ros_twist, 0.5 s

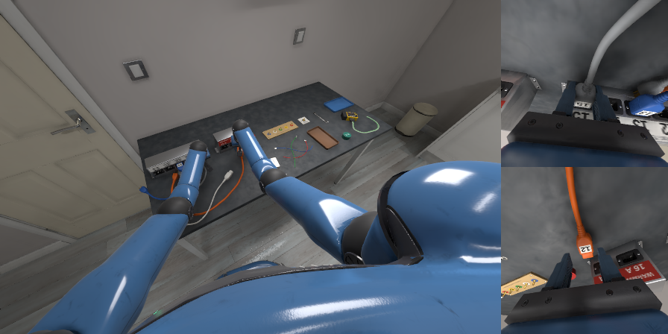R 746 -172 70, 34 -5 -94, 14 99 0, 49. L 751 63 41, 48 10 -87, -19 98 0, 33. Camera 93 -24 780, 57 -18 -80, -31 -95 0

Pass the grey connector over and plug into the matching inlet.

right_twist: {linear: {x: 0.000, y: 0.000, z: -0.001}, angular: {x: 0.00, y: 0.00, z: 0.00}}
right_gripper: {position: 0.049}
left_twist: {linear: {x: -0.038, y: -0.007, z: -0.001}, angular: {x: 0.00, y: 0.00, z: 0.00}}
left_gripper: {position: 0.000}
